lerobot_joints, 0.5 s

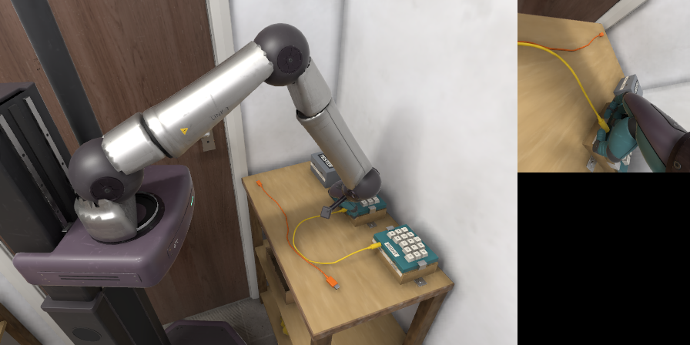R joints -24 67 -8 83 -104 -46 10, 534 285 840, 34 16 -93, -52 86 -4, 12, tips 18 28 107, 18 66 108, 6 44 72, -10 42 62, -21 39 56. Torso joints 789. Base. Camera 370 -412 1508, -10 80 -60, 100 7 -7
{"j1.pos": -24.2, "j2.pos": 66.5, "j3.pos": -7.6, "j4.pos": 83.0, "j5.pos": -104.5, "j6.pos": -46.3, "j7.pos": 10.0, "grip.pos": 12, "thumb_x.pos": 18.3, "thumb_y.pos": 27.7, "thumb_z.pos": 106.7, "index_x.pos": 17.6, "index_y.pos": 65.6, "index_z.pos": 108.0, "middle_x.pos": 6.3, "middle_y.pos": 43.8, "middle_z.pos": 71.7, "ring_x.pos": -9.8, "ring_y.pos": 41.6, "ring_z.pos": 61.8, "little_x.pos": -21.3, "little_y.pos": 39.3, "little_z.pos": 56.2, "t1.pos": 788.6, "forward.pos": 0.0, "left.pos": 0.0, "turn_left.pos": 0.0}

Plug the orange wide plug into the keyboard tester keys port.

{"j1.pos": -23.6, "j2.pos": 63.6, "j3.pos": -7.2, "j4.pos": 87.1, "j5.pos": -102.4, "j6.pos": -44.9, "j7.pos": 8.2, "grip.pos": 13, "thumb_x.pos": 17.3, "thumb_y.pos": 26.4, "thumb_z.pos": 106.4, "index_x.pos": 17.1, "index_y.pos": 66.9, "index_z.pos": 108.0, "middle_x.pos": 6.3, "middle_y.pos": 43.5, "middle_z.pos": 73.6, "ring_x.pos": -9.8, "ring_y.pos": 40.4, "ring_z.pos": 65.5, "little_x.pos": -21.6, "little_y.pos": 39.4, "little_z.pos": 59.6, "t1.pos": 788.6, "forward.pos": -0.1, "left.pos": -0.1, "turn_left.pos": 0.0}
